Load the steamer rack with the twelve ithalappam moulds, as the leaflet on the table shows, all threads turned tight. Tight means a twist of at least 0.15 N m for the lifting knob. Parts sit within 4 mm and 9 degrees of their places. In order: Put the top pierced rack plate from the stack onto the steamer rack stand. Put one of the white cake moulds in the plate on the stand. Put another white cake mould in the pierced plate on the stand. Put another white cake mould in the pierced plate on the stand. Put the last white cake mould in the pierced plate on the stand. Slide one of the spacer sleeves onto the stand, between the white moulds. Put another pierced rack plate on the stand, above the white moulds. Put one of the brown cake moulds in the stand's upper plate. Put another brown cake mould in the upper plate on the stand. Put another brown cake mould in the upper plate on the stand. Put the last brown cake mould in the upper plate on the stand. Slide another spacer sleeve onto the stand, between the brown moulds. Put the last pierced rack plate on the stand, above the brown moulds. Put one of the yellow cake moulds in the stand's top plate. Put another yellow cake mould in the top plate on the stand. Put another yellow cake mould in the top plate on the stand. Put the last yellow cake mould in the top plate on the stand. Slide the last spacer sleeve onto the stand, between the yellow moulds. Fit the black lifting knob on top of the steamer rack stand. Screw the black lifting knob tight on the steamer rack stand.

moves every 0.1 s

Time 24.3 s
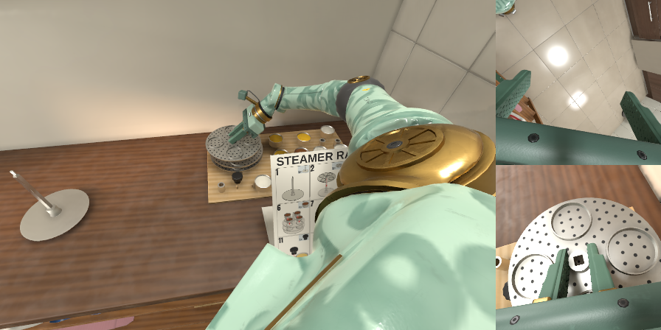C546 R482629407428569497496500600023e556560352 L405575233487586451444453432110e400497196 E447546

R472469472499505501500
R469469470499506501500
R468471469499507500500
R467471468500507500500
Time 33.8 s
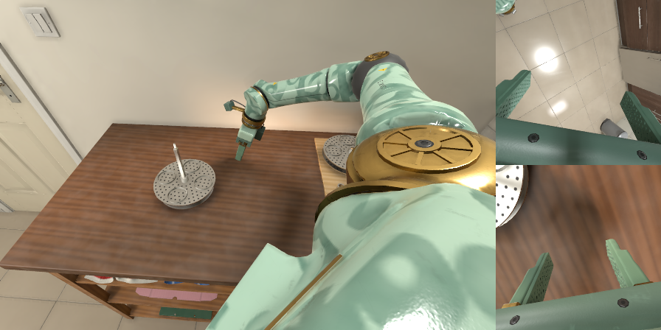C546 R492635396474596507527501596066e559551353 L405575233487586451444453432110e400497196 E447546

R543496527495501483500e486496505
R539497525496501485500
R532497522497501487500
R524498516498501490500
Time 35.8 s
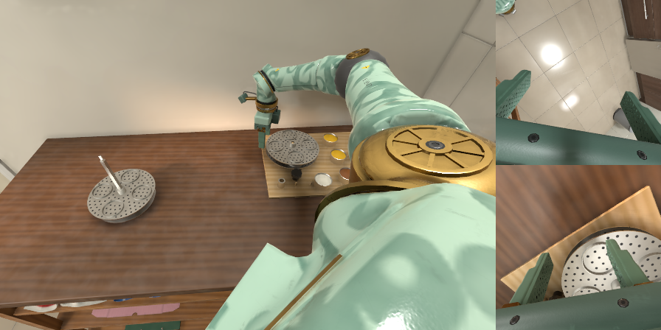C546 R512634409500600500529500596066e550550355 L405575233487586451444452432110e398497196 E447546

B494494494
B488489488
B481482481
B477477476
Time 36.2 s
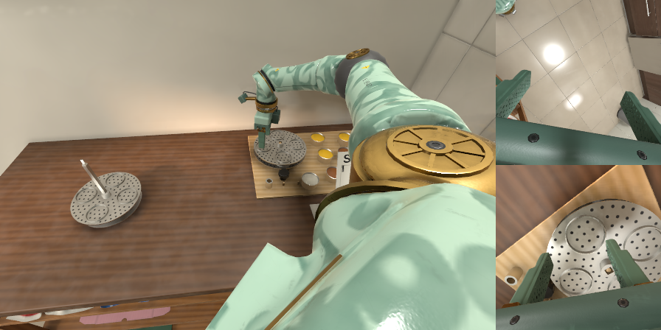C546 R513634409500600500529500596066e549550355 L405575233487586451444453432110e398497195 E447546

B474474474
B473474474
B475476476
B480481479
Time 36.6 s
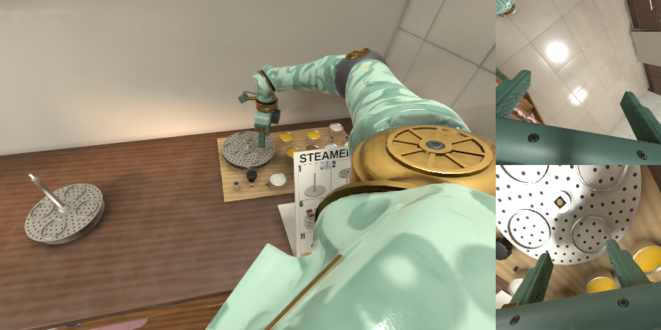C546 R512634409500600500529500596066e552550355 L405575233487586451444453432110e399497196 E447546

B486486485
B493492492
B495495495
B493491491
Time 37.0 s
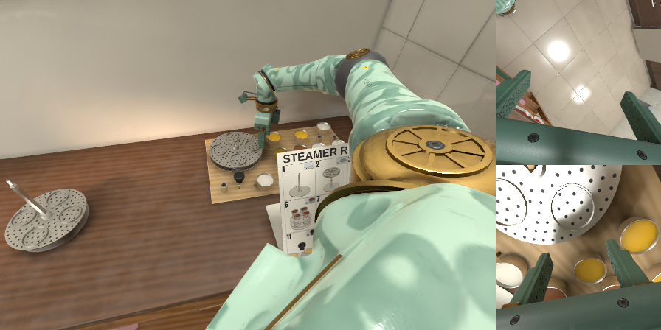C546 R513634409500600500529500596066e552550355 L405575233487586451444453432110e400497196 E447546

B488483485
B482477479
B478473474
B477471472
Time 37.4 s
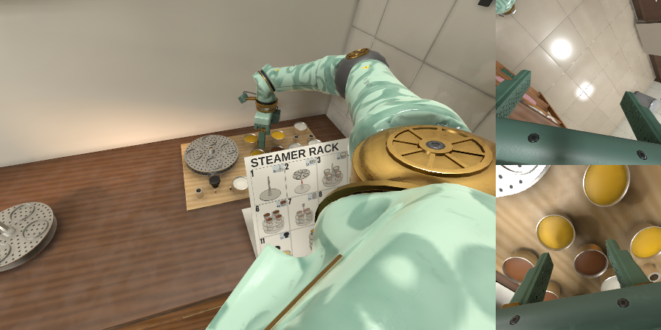C546 R512634409500600500529500596066e548550355 L405575233487586451444453432110e398497194 E447546

B478472473
B481475476
B485480481
B490487488
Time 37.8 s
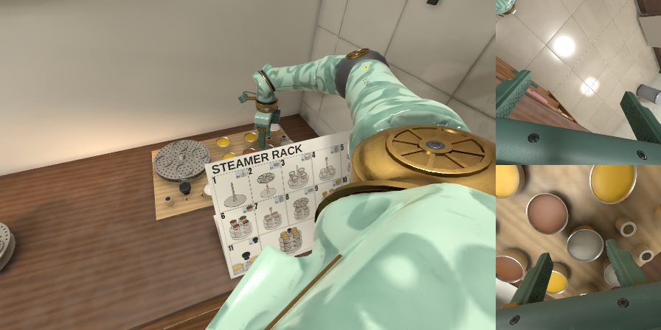C546 R512634409500600500529500596066e550550354 L405575233487586451444452432110e398497195 E447546

B495494495
hold
R498499499
hold
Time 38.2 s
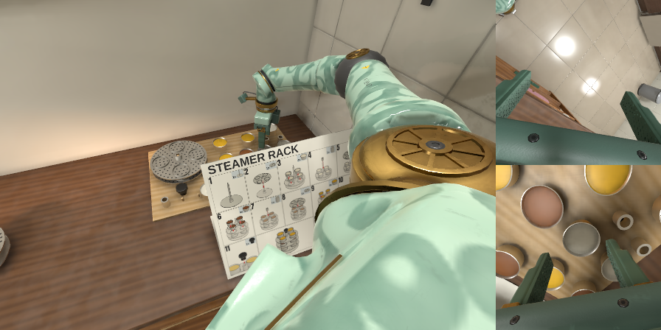C546 R512634409500600500529500596066e552550355 L405575233487586451444453432110e400497196 E447546

hold
hold
hold
R500500500
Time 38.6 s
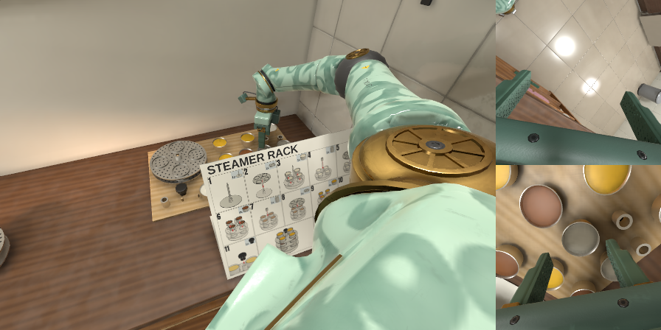C546 R512634409500600500529500596066e552550355 L405575233487586451444453432110e400497196 E447546

R501507500
R502515501
R501523501
R501528500
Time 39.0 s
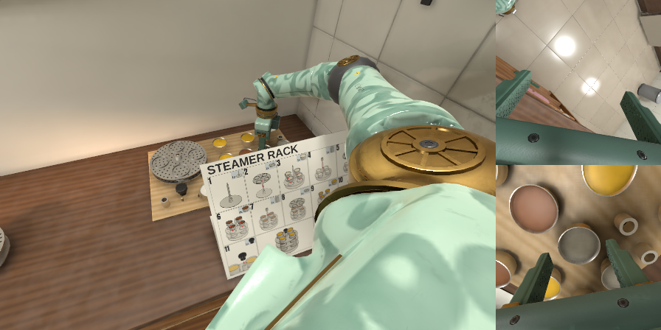C546 R513641409500600499529500596066e549553355 L405575233487586451444453432110e400497196 E447546

R500527500
R500521500
R500511500
hold
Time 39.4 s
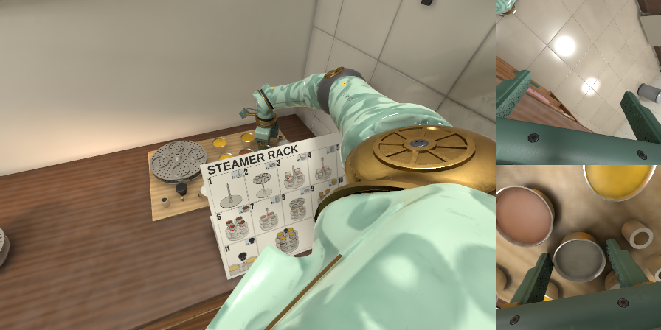C546 R513649409500600500529500596066e545558355 L405575233487586451444453432110e400497196 E447546

hold
hold
R501500500501500500484
hold
hold
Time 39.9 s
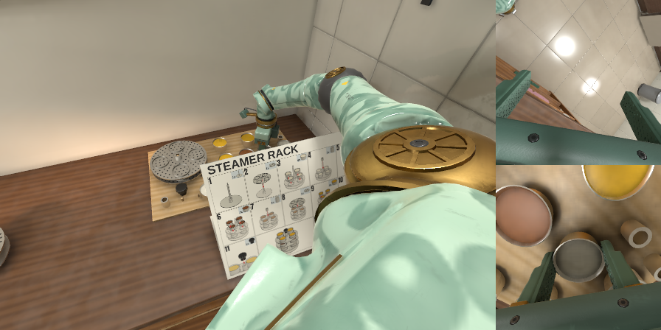C546 R513649410500600500529500596054e545558355 L405575233487586451444453432110e400497196 E447546

R500499499
R500495499
R499487499500500500494
R497477497
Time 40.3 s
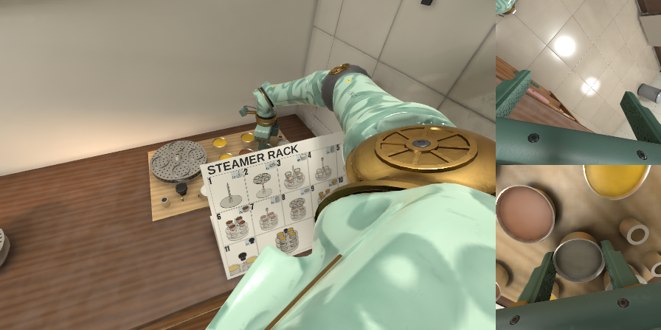C546 R513645409500600501529499596054e547557355 L405575233487586451444453432110e400497196 E447546

R492468494
R483464488
R472465481499499500500
R463471476
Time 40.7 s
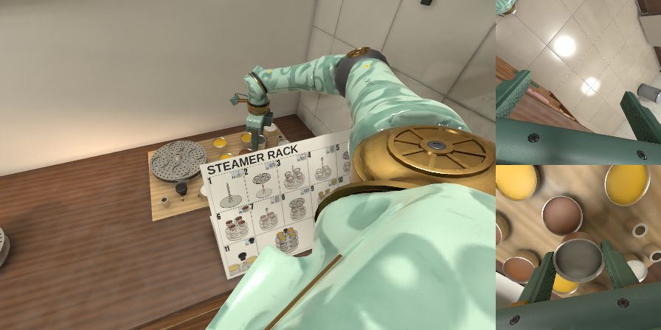C546 R506633405500600501529499596054e551550355 L405575233487586451444453432110e399497196 E447546

R458479473500499500500
R455487471500498500500
R454492470
R454495470500498500500
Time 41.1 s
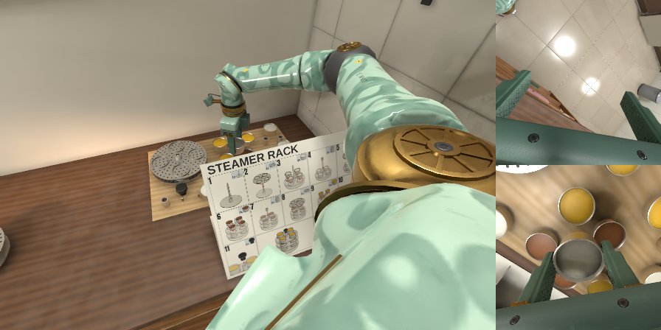C546 R485626391500600501527499596054e546548356 L405575233487586451444453432110e400497196 E447546

R454497470
R456498471500498500500e471499502
R460500474e471499501
R469502479
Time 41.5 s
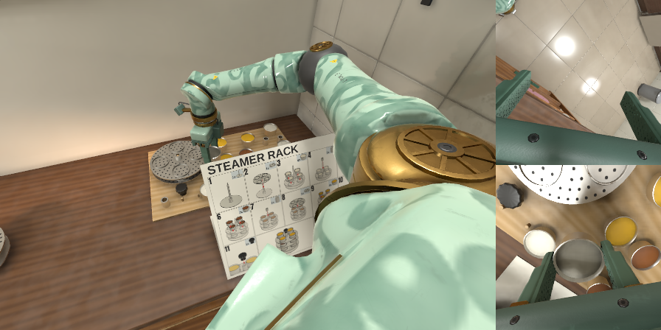C546 R468626380500600501524499597054e534548357 L405575233487586451444453432110e400497196 E447546

R479506485
R488505492500499501500
R495503497
hold
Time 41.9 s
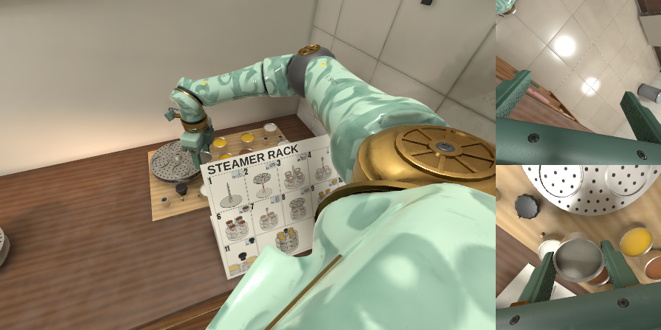C546 R463628377500600501524499597054e529549357 L405575233487586451444453432110e400497196 E447546

hold
hold
B501502502
B505507507
B511515514
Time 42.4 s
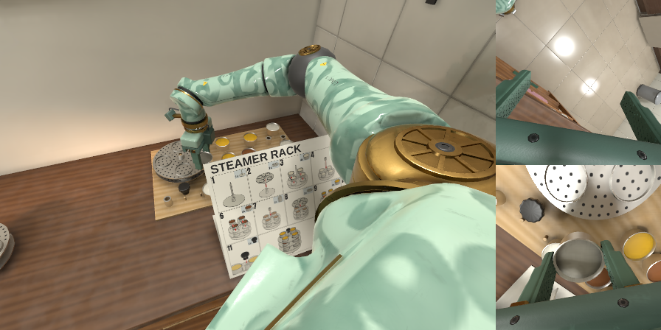C546 R463628377499600500524500597054e530549357 L405574233487586451444452432110e399497197 E447546

B517523521
B520528526
B521530528
B521530528
